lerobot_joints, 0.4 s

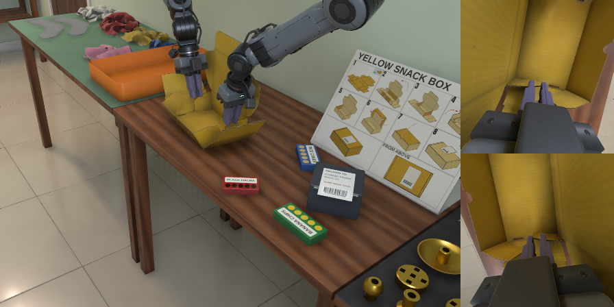R joints 33 41 -110 107 -17 -43 35, 160 -96 74, 4 27 -96, 100 -6 2, 13. L joints 26 45 -97 106 -23 -39 23, 174 117 71, 1 -28 -96, -100 5 -3, 13. Torso joints 634. Base. Camera -537 -1030 666, 51 68 -52, 81 -58 4
{"right_j1.pos": 33.4, "right_j2.pos": 40.9, "right_j3.pos": -110.0, "right_j4.pos": 107.0, "right_j5.pos": -16.9, "right_j6.pos": -42.7, "right_j7.pos": 35.0, "right_grip.pos": 14, "left_j1.pos": 25.8, "left_j2.pos": 45.3, "left_j3.pos": -97.1, "left_j4.pos": 105.9, "left_j5.pos": -23.2, "left_j6.pos": -39.4, "left_j7.pos": 22.9, "left_grip.pos": 14, "t1.pos": 633.9, "forward.pos": 0.0, "left.pos": 0.0, "turn_left.pos": 0.0}

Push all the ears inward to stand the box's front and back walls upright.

{"right_j1.pos": 34.9, "right_j2.pos": 44.1, "right_j3.pos": -108.1, "right_j4.pos": 111.7, "right_j5.pos": -21.9, "right_j6.pos": -42.5, "right_j7.pos": 38.0, "right_grip.pos": 56, "left_j1.pos": 29.2, "left_j2.pos": 48.1, "left_j3.pos": -96.1, "left_j4.pos": 110.3, "left_j5.pos": -29.9, "left_j6.pos": -38.1, "left_j7.pos": 27.5, "left_grip.pos": 57, "t1.pos": 633.1, "forward.pos": 0.0, "left.pos": 0.1, "turn_left.pos": 0.0}
